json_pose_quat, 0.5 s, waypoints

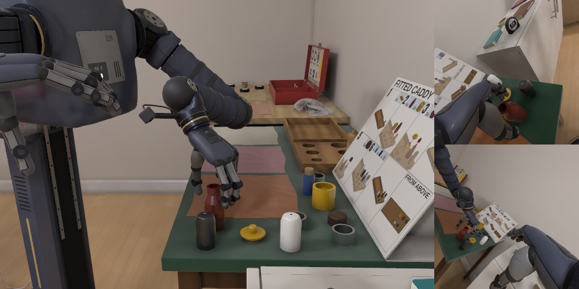R 359 -342 1032, 29 41 -87, 50 71 50, 96, tips 15 -12 123, 21 106 124, 4 106 125, -13 107 122, -28 104 102. L 389 -23 823, -1 0 -100, -95 31 0, 68, tips 15 -5 124, 24 -89 125, 6 -88 125, -10 -40 66, -22 -39 60. Base. Camera 715 -664 1150, -42 86 -29, 90 43 -3
{"right": {"position": [0.359, -0.342, 1.032], "rotation": [0.078, 0.289, 0.922, 0.246], "gripper": 0.096, "thumb": [0.015, -0.012, 0.123], "index": [0.021, 0.106, 0.124], "middle": [0.004, 0.106, 0.125], "ring": [-0.013, 0.107, 0.122], "little": [-0.028, 0.104, 0.102]}, "left": {"position": [0.389, -0.023, 0.823], "rotation": [0.003, 0.586, -0.810, -0.001], "gripper": 0.068, "thumb": [0.015, -0.005, 0.124], "index": [0.024, -0.089, 0.125], "middle": [0.006, -0.088, 0.125], "ring": [-0.010, -0.040, 0.066], "little": [-0.022, -0.039, 0.060]}, "base": [0.000, 0.000, 0.000]}

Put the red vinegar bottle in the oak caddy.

{"right": {"position": [0.359, -0.341, 1.032]}, "left": {"position": [0.389, -0.023, 0.809], "rotation": [0.003, 0.586, -0.810, 0.000], "index": [0.024, -0.090, 0.125], "little": [-0.021, -0.039, 0.059]}}
